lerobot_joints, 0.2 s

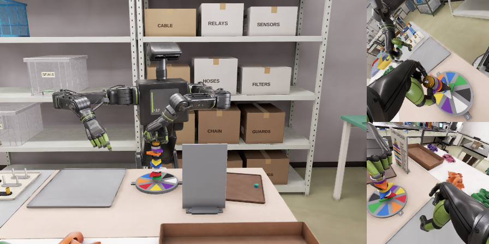R joints 94 84 -89 110 101 -53 21, 453 -320 201, -6 37 -93, 98 17 0, 40, tips 15 9 115, 15 85 116, 6 44 74, -10 40 66, -21 39 60. L joints 93 6 -86 70 119 -70 -51, 455 -115 195, 0 0 -100, 36 93 0, 21, tips 17 -22 106, 18 -71 108, 6 -44 65, -10 -41 58, -22 -40 53. Torso joints 392. Base. Camera 1701 -311 642, -93 24 -26, 25 97 0
{"right_j1.pos": 94.5, "right_j2.pos": 84.3, "right_j3.pos": -89.4, "right_j4.pos": 110.4, "right_j5.pos": 100.7, "right_j6.pos": -52.8, "right_j7.pos": 21.0, "right_grip.pos": 42, "right_thumb_x.pos": 14.8, "right_thumb_y.pos": 9.3, "right_thumb_z.pos": 115.3, "right_index_x.pos": 14.8, "right_index_y.pos": 84.5, "right_index_z.pos": 116.1, "right_middle_x.pos": 6.2, "right_middle_y.pos": 43.9, "right_middle_z.pos": 74.1, "right_ring_x.pos": -10.0, "right_ring_y.pos": 40.2, "right_ring_z.pos": 65.7, "right_little_x.pos": -21.1, "right_little_y.pos": 38.8, "right_little_z.pos": 59.6, "left_j1.pos": 92.6, "left_j2.pos": 6.0, "left_j3.pos": -85.7, "left_j4.pos": 69.6, "left_j5.pos": 118.8, "left_j6.pos": -70.4, "left_j7.pos": -50.8, "left_grip.pos": 21, "left_thumb_x.pos": 17.4, "left_thumb_y.pos": -21.6, "left_thumb_z.pos": 106.5, "left_index_x.pos": 17.5, "left_index_y.pos": -70.7, "left_index_z.pos": 107.8, "left_middle_x.pos": 6.4, "left_middle_y.pos": -43.7, "left_middle_z.pos": 64.9, "left_ring_x.pos": -9.7, "left_ring_y.pos": -40.5, "left_ring_z.pos": 58.0, "left_little_x.pos": -21.8, "left_little_y.pos": -39.7, "left_little_z.pos": 52.9, "t1.pos": 391.5, "forward.pos": 0.0, "left.pos": 0.0, "turn_left.pos": 0.0}

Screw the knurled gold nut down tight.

{"right_j1.pos": 94.6, "right_j2.pos": 84.3, "right_j3.pos": -89.3, "right_j4.pos": 110.2, "right_j5.pos": 101.0, "right_j6.pos": -53.0, "right_j7.pos": 20.8, "right_grip.pos": 41, "right_thumb_x.pos": 14.8, "right_thumb_y.pos": 9.2, "right_thumb_z.pos": 115.3, "right_index_x.pos": 14.4, "right_index_y.pos": 83.8, "right_index_z.pos": 116.7, "right_middle_x.pos": 6.3, "right_middle_y.pos": 43.9, "right_middle_z.pos": 74.2, "right_ring_x.pos": -10.1, "right_ring_y.pos": 40.4, "right_ring_z.pos": 65.4, "right_little_x.pos": -20.7, "right_little_y.pos": 38.8, "right_little_z.pos": 59.6, "left_j1.pos": 99.4, "left_j2.pos": 11.9, "left_j3.pos": -94.8, "left_j4.pos": 84.0, "left_j5.pos": 111.5, "left_j6.pos": -52.5, "left_j7.pos": -20.1, "left_grip.pos": 21, "left_thumb_x.pos": 16.4, "left_thumb_y.pos": -22.7, "left_thumb_z.pos": 106.4, "left_index_x.pos": 16.5, "left_index_y.pos": -71.6, "left_index_z.pos": 107.7, "left_middle_x.pos": 6.4, "left_middle_y.pos": -44.0, "left_middle_z.pos": 70.3, "left_ring_x.pos": -9.7, "left_ring_y.pos": -39.5, "left_ring_z.pos": 62.0, "left_little_x.pos": -20.8, "left_little_y.pos": -38.7, "left_little_z.pos": 57.8, "t1.pos": 390.2, "forward.pos": -0.1, "left.pos": -0.1, "turn_left.pos": 0.0}
